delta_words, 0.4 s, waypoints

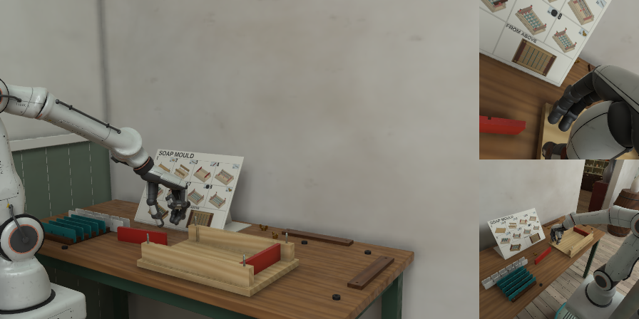R -236 452 1608, 2 100 0, 79 -2 62, 28, tips 21 42 177, 34 91 178, 9 91 178, -14 58 93, -30 56 85. Base. Camera 558, 0 16 99, 100 2 0

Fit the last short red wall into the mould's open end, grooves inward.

R left 102 down 22 away 83 ccw 26 tipleft 1 open 1t500500500r500500500l501500499 B500500500
